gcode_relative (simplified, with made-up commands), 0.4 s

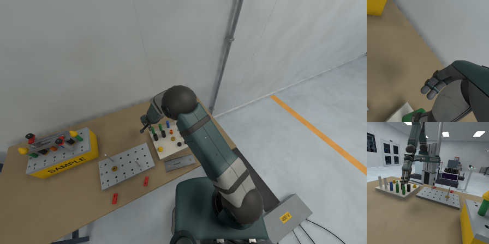R 525 414 142, 1 -1 -100, 75 66 0, 35, tips 15 20 124, 23 70 125, 6 70 125. Base. Head 0 54. Camera 13 173 898, 59 0 -81, 0 -100 0

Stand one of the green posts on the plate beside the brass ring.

G91 G1 X13.6 Y-12.1 Z-14.5 A0.4 B0.3 C-2.2 S34.0
M100 (thumb) -0.7 -2.0 0.8
M100 (index) 1.0 2.0 1.0
M100 (middle) 0.0 3.0 1.0
